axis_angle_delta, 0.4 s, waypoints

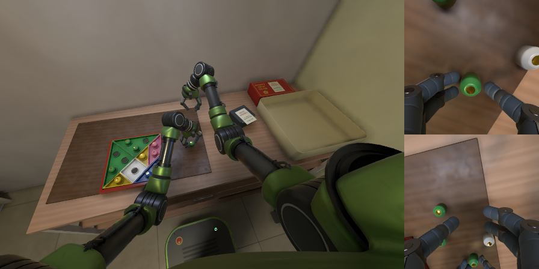R 735 -119 123, 0 0 -100, -19 -98 0, 32, tips 0 -25 145, 12 24 147, -12 24 147. L 555 -75 36, 0 0 -100, 23 -97 0, 33, tips 0 25 146, 12 -25 146, -12 -25 147. Base. Camera 107 -19 714, 58 -15 -80, -25 -97 0

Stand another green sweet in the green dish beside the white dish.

right gripper: 3.2; thumb: 0.0 0.1 0.0; index: 0.0 0.0 0.0; middle: 0.0 0.0 0.0
left position: 0.0 0.0 -0.1; rotation: 0.02 0.05 1.00 0.7; gripper: 2.1; thumb: 0.0 -0.6 0.0; index: 0.0 0.4 0.1; middle: 0.0 0.6 0.0
base: 0.0 0.0 0.0
